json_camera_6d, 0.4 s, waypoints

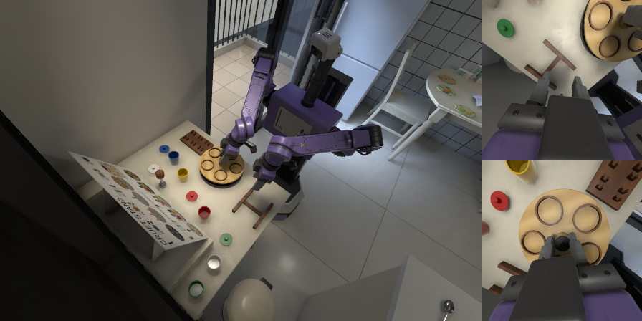R -82 -9 1003, -46 55 70, -3 -79 61, 31. L 62 81 862, -31 57 76, 11 -78 62, 46. Base. Camera 885, 14 -60 -79
{"right": {"position": [-0.082, -0.009, 1.003], "rotation": [-0.885, -0.265, -0.383, -0.026, -0.794, 0.608], "gripper": 0.031}, "left": {"position": [0.062, 0.081, 0.862], "rotation": [-0.946, -0.273, -0.178, 0.108, -0.777, 0.620], "gripper": 0.046}, "base": [0.000, 0.000, 0.000]}

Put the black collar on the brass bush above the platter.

{"right": {"position": [-0.084, -0.004, 1.009], "rotation": [-0.885, -0.270, -0.379, -0.021, -0.791, 0.612], "gripper": 0.042}, "left": {"position": [0.062, 0.081, 0.864], "rotation": [-0.945, -0.274, -0.176, 0.110, -0.776, 0.621], "gripper": 0.046}, "base": [0.001, 0.000, 0.000]}
